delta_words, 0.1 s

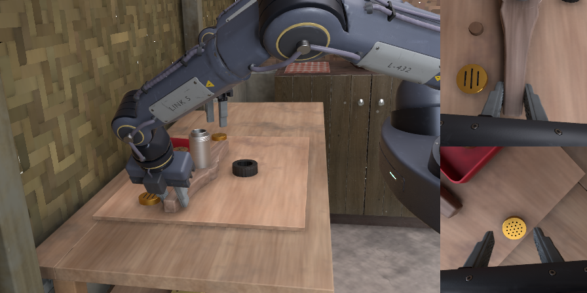R -25 324 1225, 0 100 0, -53 0 85, 58. L -105 363 793, 15 86 48, 96 0 -29, 29. Base. Camera 390, -1 31 95, 100 5 0

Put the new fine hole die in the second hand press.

R right 3 down 9 away 5 tipaway 0 L right 0 tipaway 0 close 28 B500500500
